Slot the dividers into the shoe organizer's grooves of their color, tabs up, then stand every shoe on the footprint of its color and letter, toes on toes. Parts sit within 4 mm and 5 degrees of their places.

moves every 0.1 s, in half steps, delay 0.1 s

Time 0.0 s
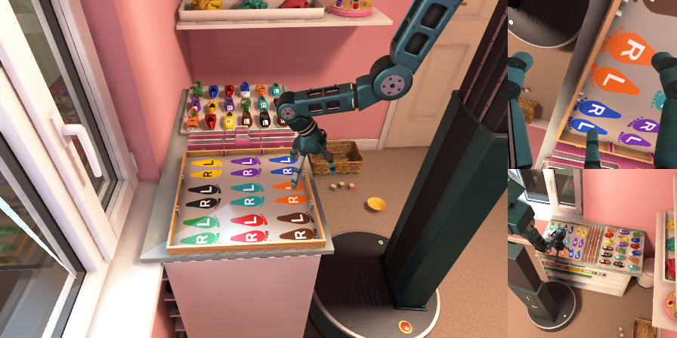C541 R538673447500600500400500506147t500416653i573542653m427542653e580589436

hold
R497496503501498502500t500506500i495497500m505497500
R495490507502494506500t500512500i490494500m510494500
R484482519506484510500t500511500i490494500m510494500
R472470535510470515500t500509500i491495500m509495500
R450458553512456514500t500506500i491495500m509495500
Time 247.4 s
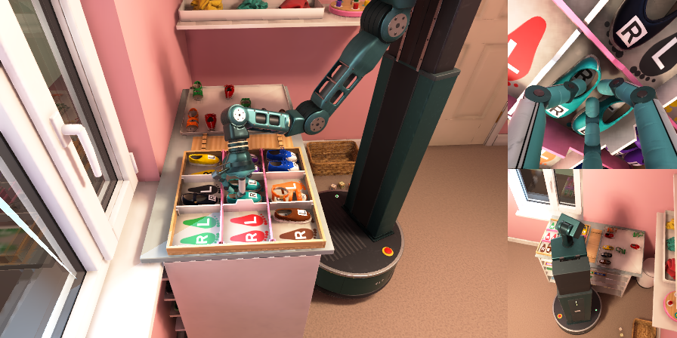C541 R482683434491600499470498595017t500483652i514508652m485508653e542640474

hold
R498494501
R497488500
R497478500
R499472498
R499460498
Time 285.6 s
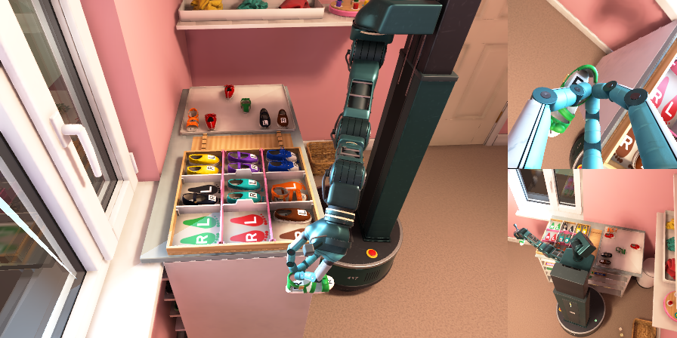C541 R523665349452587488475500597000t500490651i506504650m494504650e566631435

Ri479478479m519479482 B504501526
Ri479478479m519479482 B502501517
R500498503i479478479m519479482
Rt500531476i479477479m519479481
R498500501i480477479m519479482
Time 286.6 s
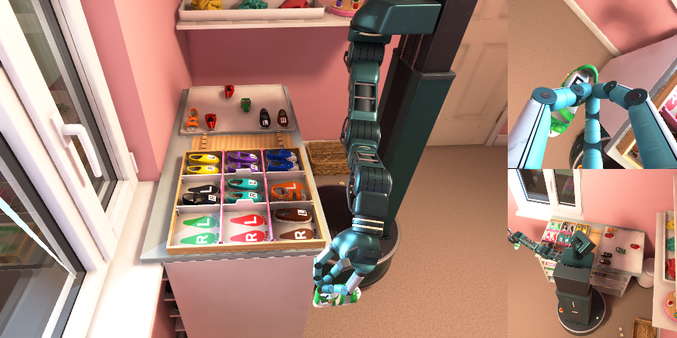C541 R535665343453587484467500594000t500490651i506504650m493504650e570630431

Ri480477479m518479482
Ri480477479m518479482
Ri480477480m518479482
R495496504i481477480m518479482 B500500500
R487492509i481477480m518479482
R467490520i481477480m518479483
R448490534499502498500i481477480m517479483
R425492548497504500500i481477480m517479483
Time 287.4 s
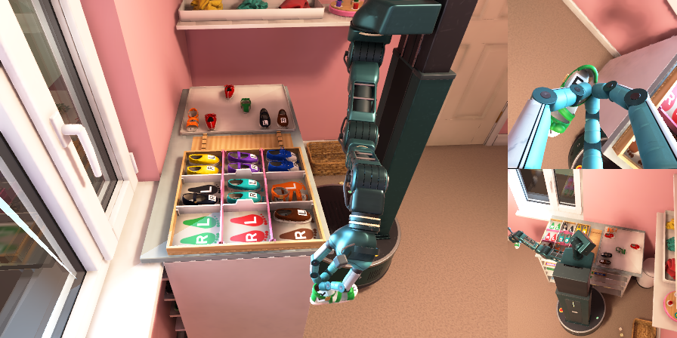C541 R532664344453587484467500594000t500490651i506504650m493504650e568632432

R406492559i481477480m517478483
R394494567498504501500i481477480m517478483
R391496569497504500500i481477480m517478483
R392498568497504500500i481477480m517478483
R391498569497504500500i481477480m517478483
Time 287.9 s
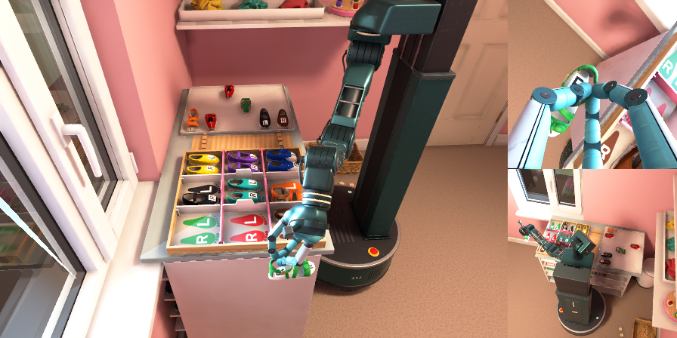C541 R508662359452586483470502595000t500490651i506504650m493504650e555640441

R391500569498506501500i482477481m517478483
R391502569i482477481m517478483
R392502568497504500500i482476480m517478483
R392502568497504500500i482476480m516478483
R392504568497504500500t500532475i482476480m516478483
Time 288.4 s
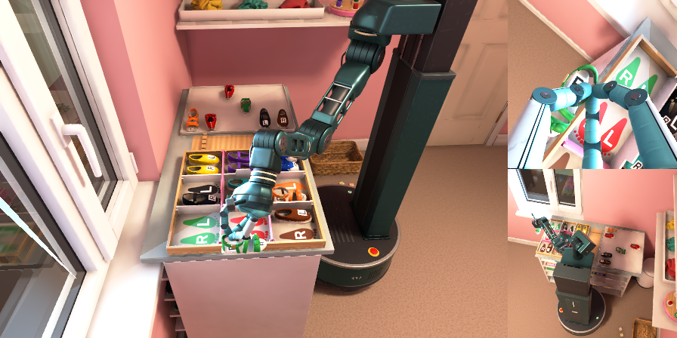C541 R479662377451586483473504596000t500490651i506504650m493504650e540642451

R392506568498504501500i482476480m516478483
R401508563498504501500i482476480m516478483
R415510554497504500500i482476480m516478483
R436508539i482476481m516478483
R460510527498502501500i482476481m516478483
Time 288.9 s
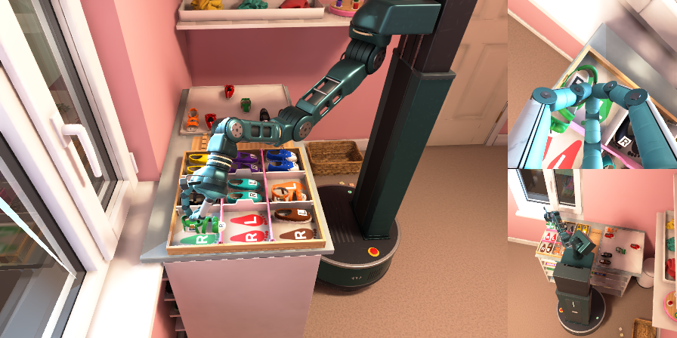C541 R453664393451585483477506597000t500490651i506504650m493504650e526636460

R480508514i483476481m516478483
Ri483476481m516478484
R498500501i483476481m516478484
Ri483476481m515478483
Ri483476481m515478483
R500510497500500497500i483476481m515478483
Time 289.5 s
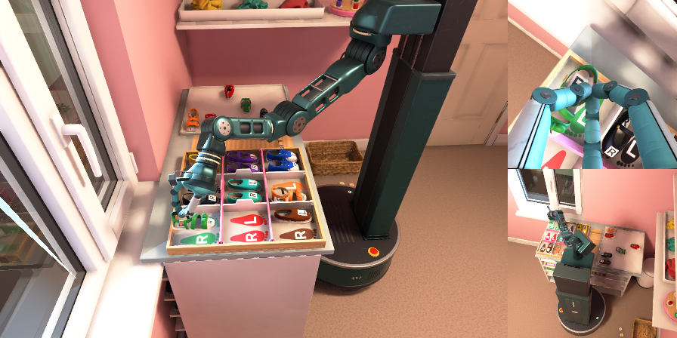C541 R447666397450585483478506597000t500490651i507504650m493504650e523634463

R499530496502502496500i483476481m515477484
R499544496503504495500i483476481m515477484
R500546497i483476481m515477484
R500540500i483476481m515477484
R501536502i483476481m515477484
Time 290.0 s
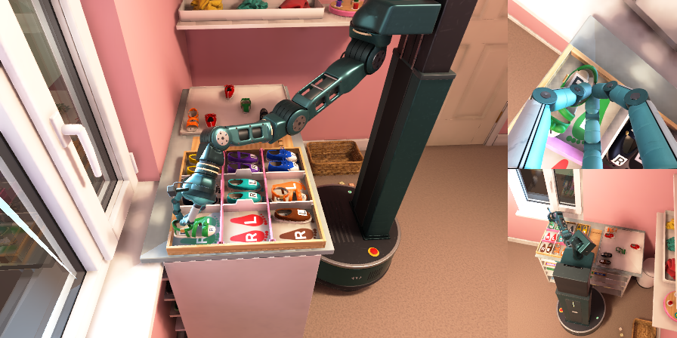C541 R447675396453587485480505598000t500490651i507504650m493504650e523632462

R500526500i483476481m515477484
R500518500i483476481m515477484
R500510500i483476481m515477484
R500506500i483476481m515477484
Rt500518489i489490492m510491493
